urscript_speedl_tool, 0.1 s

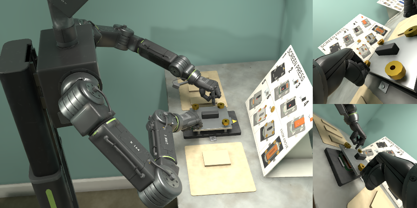R 77 934 1120, 34 90 25, 72 -43 55, 0, tips 17 37 67, 15 39 104, 5 36 63, -9 34 56, -19 32 50. L 169 935 1268, 35 91 -23, -76 42 49, 0, tips 18 -37 68, 15 -37 104, 5 -36 62, -9 -33 56, -19 -32 50. Base. Camera 992, -4 59 81, 100 7 0

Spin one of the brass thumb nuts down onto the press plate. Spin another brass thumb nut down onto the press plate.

speedl(in_tool([0.004, 0.008, 0.005, 0.01, -0.02, -0.01]), a=5) # right
rq_move(255) # right
set_thumb([0.000, 0.000, 0.000]) # right
set_index([0.002, -0.011, -0.005]) # right
set_middle([0.000, 0.000, 0.000]) # right
set_ring([0.000, 0.000, 0.000]) # right
set_little([0.000, 0.000, 0.000]) # right
speedl(in_tool([-0.004, -0.001, 0.004, 0.00, 0.00, 0.00]), a=5) # left
rq_move(255) # left
set_thumb([0.000, 0.000, 0.000]) # left
set_index([0.000, 0.000, 0.000]) # left
set_middle([0.000, 0.000, 0.000]) # left
set_ring([0.000, 0.000, 0.000]) # left
set_little([0.000, 0.000, 0.000]) # left
set_base([0.000, 0.000, 0.00])
